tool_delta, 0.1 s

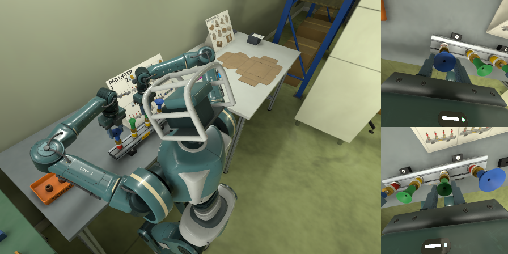R -177 748 849, 0 100 0, 57 0 82, 32. L -291 749 684, 0 100 0, 58 0 82, 47. Base. Camera 1734, 5 71 70, 100 -7 0

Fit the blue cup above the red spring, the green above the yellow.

R501501511500500500490 L500500510500500500490 B500500500
